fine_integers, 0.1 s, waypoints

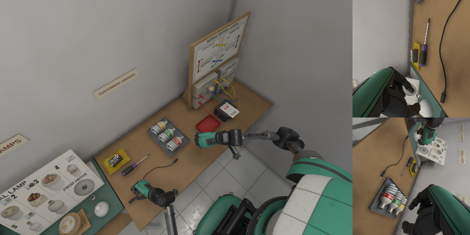R 498 -146 228, 63 -34 -70, 38 92 -11, 15, tips 15 26 125, 15 68 126, 6 43 74, -10 40 66, -21 39 60. L 569 275 116, 29 67 -68, -93 36 -5, 13, tips 15 -27 125, 15 -66 126, 6 -43 74, -10 -41 66, -21 -39 60. Base. Camera 288 216 1053, 40 -37 -84, -73 -69 -4
49801,-14607,22848,4047,23366,-3184,1470,1475,2605,12455,1501,6810,12578,632,4341,7423,-1000,4020,6611,-2111,3942,5961,56867,27455,11622,-13698,19494,5449,1273,1518,-2716,12472,1537,-6633,12553,614,-4347,7410,-973,-4070,6560,-2096,-3943,5951,0,0,0

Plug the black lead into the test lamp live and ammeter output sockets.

49862,-14526,22815,4019,23338,-3172,1494,1496,2591,12453,1429,6810,12557,622,4356,7439,-1006,4011,6603,-2160,3963,5804,58724,30586,7122,-16084,17725,6006,1285,1525,-2641,12469,1510,-6741,12539,570,-4380,7337,-974,-4064,6524,-2114,-3948,5930,-45,51,6
